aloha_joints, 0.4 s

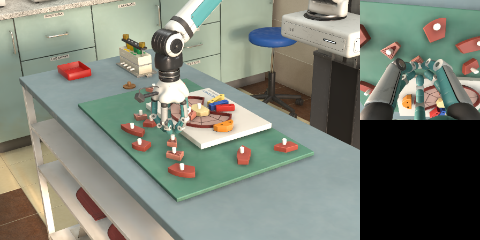R joints -8 61 62 0 57 151, 744 100 907, 0 0 -100, -79 -61 0, 21, tips 0 -19 147, 18 -6 147, 11 15 147, -11 15 146, -18 -6 146. Torso joints 741. Base. Camera 1436 1347 1586, -45 -79 -42, -86 52 -4
[-0.145, 1.061, 1.081, -0.002, 0.997, 2.632, 0.13, 0.000, -0.019, 0.147, 0.018, -0.006, 0.147, 0.011, 0.015, 0.147, -0.011, 0.015, 0.146, -0.018, -0.006, 0.146, 0.741, 0.000, 0.000, 0.000]

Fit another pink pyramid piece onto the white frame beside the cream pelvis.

[-0.147, 1.091, 1.075, -0.002, 0.973, 2.633, 0.07, 0.000, -0.014, 0.147, 0.013, -0.004, 0.147, 0.008, 0.010, 0.147, -0.008, 0.012, 0.146, -0.014, -0.004, 0.146, 0.741, 0.000, 0.000, 0.000]
